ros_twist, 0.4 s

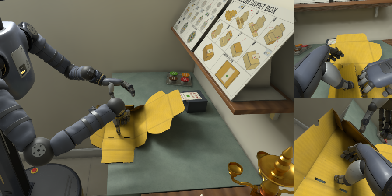R 532 -118 18, 8 0 -100, 10 99 1, 56, tips 15 12 125, 22 81 125, 4 86 125, -12 83 122, -27 84 109. L 558 -17 121, 42 -54 -73, -91 -23 -35, 80, tips 15 0 124, 21 -94 126, 4 -95 125, -13 -95 121, -28 -96 107. Base. Camera 534 -966 717, 12 84 -53, 99 -12 4

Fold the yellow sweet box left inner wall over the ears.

right_twist: {linear: {x: 0.034, y: -0.093, z: 0.120}, angular: {x: 0.29, y: 0.27, z: -0.71}}
right_gripper: {position: 0.047}
right_thumb: {thumb_x: -0.004, thumb_y: 0.011, thumb_z: -0.001}
right_index: {index_x: -0.003, index_y: -0.005, index_z: 0.002}
right_middle: {middle_x: 0.002, middle_y: -0.008, middle_z: 0.001}
right_ring: {ring_x: 0.000, ring_y: -0.019, ring_z: 0.000}
right_little: {little_x: 0.000, little_y: -0.018, little_z: 0.000}
left_twist: {linear: {x: -0.026, y: 0.025, z: 0.116}, angular: {x: 0.04, y: 0.05, z: -0.02}}
left_gripper: {position: 0.054}
left_thumb: {thumb_x: -0.001, thumb_y: -0.027, thumb_z: -0.001}
left_index: {index_x: 0.000, index_y: 0.013, index_z: -0.001}
left_middle: {middle_x: 0.000, middle_y: 0.017, middle_z: 0.000}
left_ring: {ring_x: 0.000, ring_y: 0.023, ring_z: 0.000}
left_little: {little_x: 0.002, little_y: 0.024, little_z: 0.007}
cmd_vel: {linear: {x: 0.000, y: 0.000}, angular: {z: 0.000}}
